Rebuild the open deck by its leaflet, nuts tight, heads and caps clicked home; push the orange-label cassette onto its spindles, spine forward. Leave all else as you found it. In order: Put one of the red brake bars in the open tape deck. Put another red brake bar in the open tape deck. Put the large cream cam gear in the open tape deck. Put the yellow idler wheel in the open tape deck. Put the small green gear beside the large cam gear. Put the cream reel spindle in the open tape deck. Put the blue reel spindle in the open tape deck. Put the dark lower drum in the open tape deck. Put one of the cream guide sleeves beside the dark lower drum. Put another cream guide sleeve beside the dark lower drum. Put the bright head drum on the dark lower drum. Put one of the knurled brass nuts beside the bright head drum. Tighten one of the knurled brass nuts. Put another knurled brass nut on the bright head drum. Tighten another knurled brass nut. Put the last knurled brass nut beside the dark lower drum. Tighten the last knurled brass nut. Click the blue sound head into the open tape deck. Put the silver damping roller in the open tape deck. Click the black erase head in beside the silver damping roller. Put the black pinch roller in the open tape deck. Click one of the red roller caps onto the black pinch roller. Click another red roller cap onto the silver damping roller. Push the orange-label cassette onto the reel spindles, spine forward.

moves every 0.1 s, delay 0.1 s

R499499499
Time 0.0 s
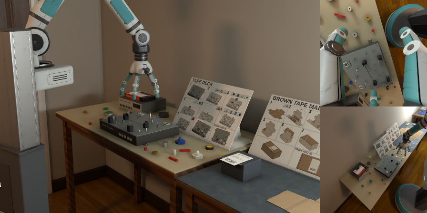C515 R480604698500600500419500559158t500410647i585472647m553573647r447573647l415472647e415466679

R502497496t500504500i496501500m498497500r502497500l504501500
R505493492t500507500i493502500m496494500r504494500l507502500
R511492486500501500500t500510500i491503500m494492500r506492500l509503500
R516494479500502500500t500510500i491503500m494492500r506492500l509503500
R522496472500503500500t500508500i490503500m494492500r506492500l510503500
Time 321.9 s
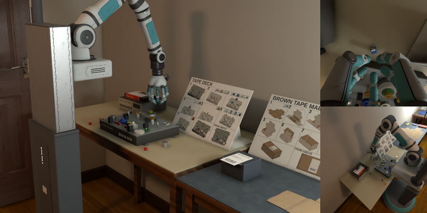C515 R498640796500600500506500400032t500476646i523492647m514519646r486519647l477493646e460488762

R500499499500467500500
R500500499500466500500
R500500498500466501500
R500500498500467501500
R501500499500467500500
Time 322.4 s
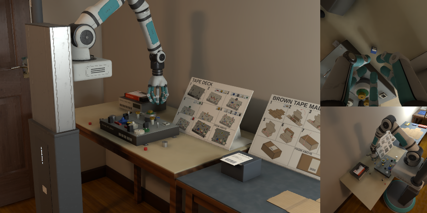C515 R498640796500600500565500424032t500476646i523492647m514519646r486519647l477493646e461488762

R500500499500466500500
R500501499500469500500
R500505499501481500500
R500507499
R500504498
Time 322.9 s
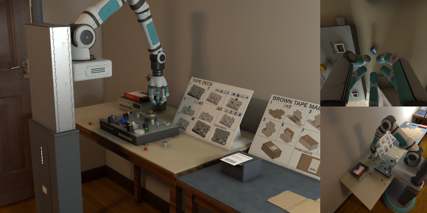C515 R498641796500600500595500469032t500476646i523492647m514519646r486519647l477493646e461489763

hold
hold
hold
R500509499
R500520499500501500500
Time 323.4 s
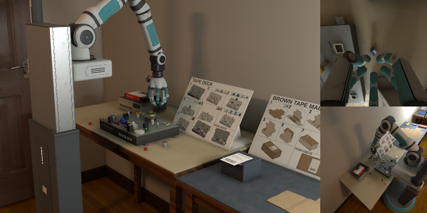C515 R498643796500600500595500469032t500476646i523492647m514519646r486519647l477493646e462490763

R500527499
R500529499
R499527498
R499523498
R500517499
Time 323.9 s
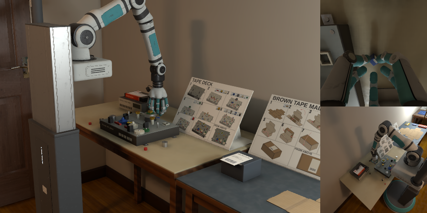C515 R498658796500600500595500468032t500476646i523492647m514519646r486519647l477493646e467501768

R500512499
R500506498
hold
R499499499
R499499499l499499501
Rt500501500i499501500m499499500r501498500l500499501
Rt500504500i496502500m497497500r503496500l504500500
Rt500504500r503496500l505501500
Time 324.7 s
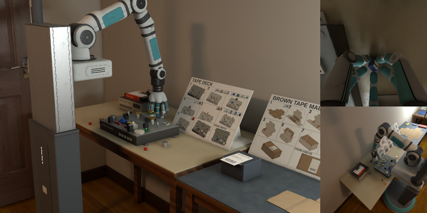C515 R498662796500600500595500468031t500476646i523492647m514519646r486519647l478493646e469506769

Rt500504500i495502500m497496500r503496500
Rt500504500i495502500m497496500r503495500l504502500
Rt500504500i495501500m497496500r503495500l505502500
Ri495501500m497496500r503495500
Rt500499500i499500500m500500499r501500499l505501500
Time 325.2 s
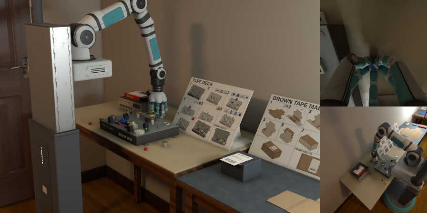C515 R498662796500600500595500468020t500481647i517495647m510515647r490514648l484495647e469506769

Rl505501500
Rt500502499i497501498m499498499r502498498l502500499
Rt500509496i488504494m493490495r508489494l509503494
Rt500514493i480507489m488483490r513482489l516505489
R500498499t500516492i477507486m487482487r514480486l520506487
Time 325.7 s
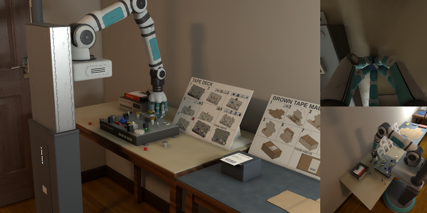C515 R498662796500600500595500468018t500482647i516495647m509514647r491513647l487496647e469506769

R500490499
R500481499t500516491m489484488l518505488
R500472498
R500466498
R500464499
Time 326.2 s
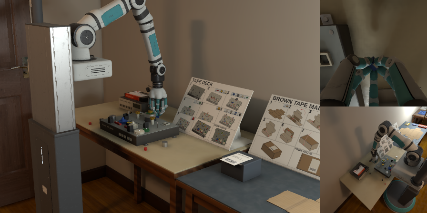C515 R498655796500600500595500468015t500482647i515495647m508512646r492512647l489497646e466499767

R499466499
R500471499i477507485m488483487r514480485l519505488
R500477499
R500487499t500517490i476508484m488482486r514479484l520505487
R500495499
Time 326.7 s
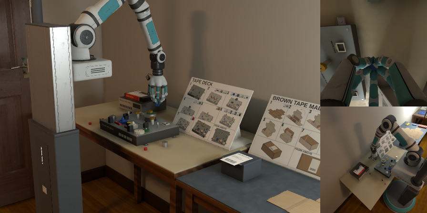C515 R498638796500600500595500468015t500482647i515495647m508512646r492512647l489497646e460487762

hold
Rl519504487
B499500500
B490500500
B475500499
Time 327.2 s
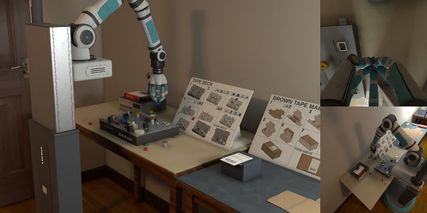C515 R498637796500600500595500468015t500482647i515495647m508512646r492512647l489496646e460486761

B463500499
B459499499
B465499499
B480500499
hold
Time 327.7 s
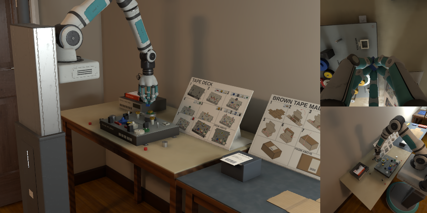C515 R483637783500600500595500468015t500482647i515495647m508512646r492512647l489496646e446486750

hold
Ri475507483m488481486r514479483l519503488
hold
hold
hold
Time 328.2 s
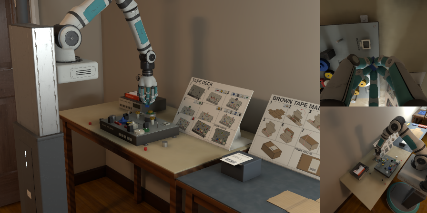C515 R484638784500600500595500468015t500482647i515495647m508512646r492511647l489496646e445487749

hold
R501499498500498500500
R507499495500490500500
R514499491500480500500
R518499488500473500500
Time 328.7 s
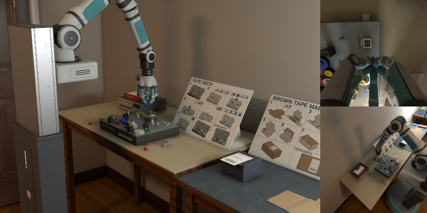C515 R485637783500600500597500474015t500482647i515495647m508511646r492511647l489496646e446487748

R519499487500469500500t500519489i474507483r514478483
R519499488500468500500
R518500488500468500500
R517500487500468500500
R516499487500467500500
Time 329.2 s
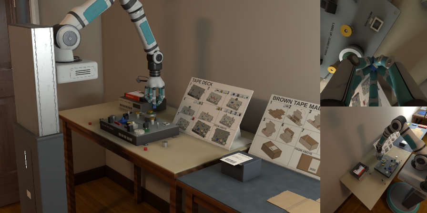C515 R495637777500600500595500531015t500482647i515495647m508511646r492511647l489496646e451488744

R514499486500467500500
R513499486500468499500i474507482m492480487r516482484l518502489
R512499485500468499500
R511499484500468500500
R510499483500468500500i473507482m493480487r516483485l518502489
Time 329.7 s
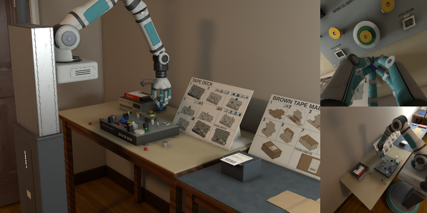C515 R503637769500600500559500581013t500482647i515494647m506511645r491508646l489496646e455490740

R508499482500468500500
R506499482500468500500
R505499481500468500500t499519488m494480486r517484484l518501489
R503499480500468500500
R502500478500468500500
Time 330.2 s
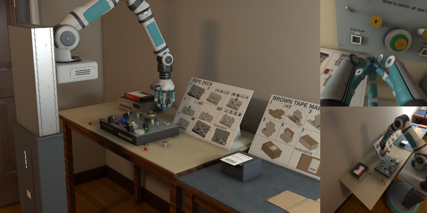C515 R507637760500600500502500600013t500482647i515494647m506511645r491508646l489496646e458489735

R502501479500470499500i472507481m493480487r516484486l517500490
R501502480500472499500
R500504482500475500500
R501506484500479500500
R501510487499486500500
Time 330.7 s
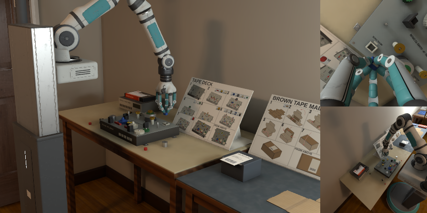C515 R509639749500600500449500586012t500482647i515493648m508511645r492509646l490496645e460489729

R500512489499493500500t499520488i472509480m493480487r515485486l516499491
R499513493
R500512496
R500507498
Rt499520488r515486486l516498491
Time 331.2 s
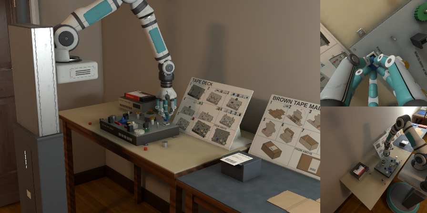C515 R509646744500600499438500578012t500482647i516493648m508511645r493509646l490496645e463493728

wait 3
Rt499520488i471509479m494480487r514487487l516497491
R499499500
R499499500501500500500
hold
hold
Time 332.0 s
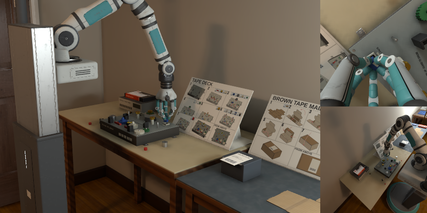C515 R509646745500600500438500578012t500482647i516493648m508510645r493509645l490496645e464494728

hold
R499500500500503500500i471510478r514487488
R500500501499506500500
R500500501499506499500
R500500500500506499500
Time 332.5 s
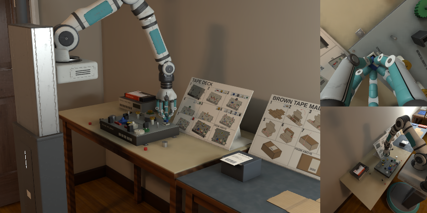C515 R509646745500600499442500582012t500482647i516493647m508510645r493509646l490496645e464494728

R500499500500507500500
R500499500499507500500i470510478m495480488r514488489l515497492
R500500501499507500500
R500501501500507500500
R500502500
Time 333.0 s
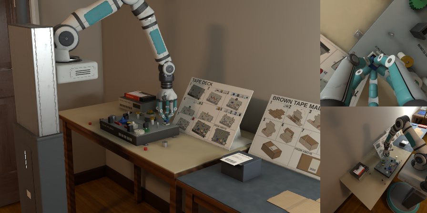C515 R510647746500600498454502589012t500482647i516493647m508510645r493509646l490496645e464494729

R499504499
R499505499
R499504499
R500504500
R500507500t499521487
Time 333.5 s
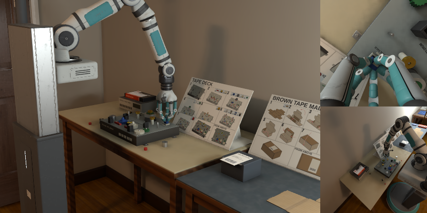C515 R509649745500600498455501589012t500482647i516493647m509510645r493509646l490496645e465496730

R500508500t500518489i474511482m486482485r513482484l519507485
R500509500
hold
hold
R499502500
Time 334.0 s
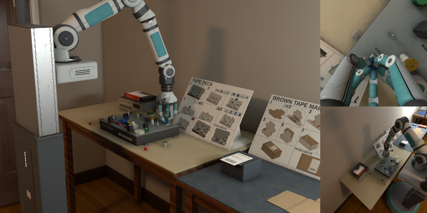C515 R510650745500600498455502590012t500482646i516493647m507511645r493509645l490497645e466497730

R499500500
R499498500
R499497500
hold
hold
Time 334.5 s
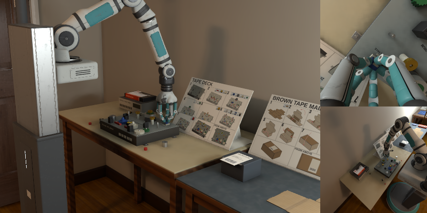C515 R509650745500600498455502589012t500482646i516494647m507511645r493509645l490497645e465497730

R499499499500500500500
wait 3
R499499500t500513494i481507489m491486491r510487490l514504491
R499498501t500504499i494502498m497496498r503496498l504501498
R500498501500500499500t500499500i501500500m500501500r500501500l499500500
hold
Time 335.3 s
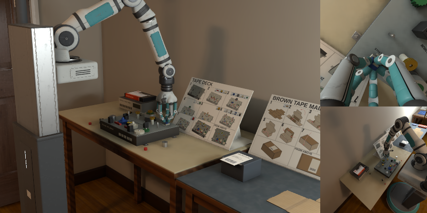C515 R509650745500600498455502589013t500481647i516493648m508511646r492509646l489497645e465497730

Rt500500499m500500499r500500499
Rt500500499i500500499m500500499r500500499l499500499
Rt500498499i502500499m502502500r498502500l497499500
Rt500493499i507499498m506508500r495508500l490497500
Rt500491499i509499498m507508500r493510500l489496501
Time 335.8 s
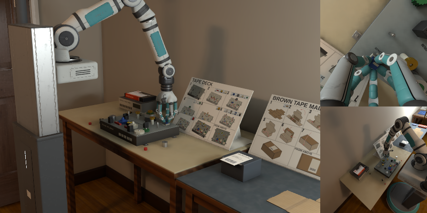C515 R510650746500600498455502589019t500478646i520492647m509514646r491511646l487496645e465497730

Rt500495501i506499500m505506501r494508501l490497502
Rt500499501i502500501m503503501r497505501
Rt500502501l497499501
Rt500502500
hold
Rr499501500
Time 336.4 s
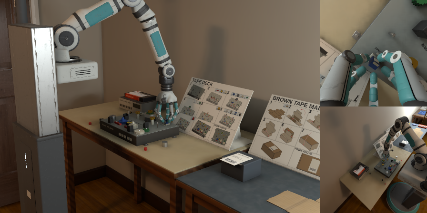C515 R510650746500600498455502589036t500474647i525492647m515521646r485521646l475492647e465497730

hold
R499497499
R499493497
R499489494
R499489489
R498491486
R499494484
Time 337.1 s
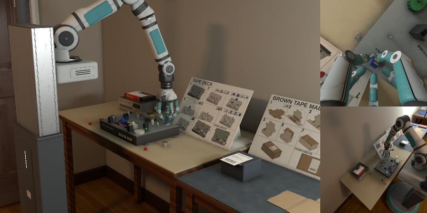C515 R509646743501600498455502589037t500474647i525492647m515521646r484522646l475492647e464494728

R499495482501501500500
R498496478
R498497475
R498498471
R498499466500501500500
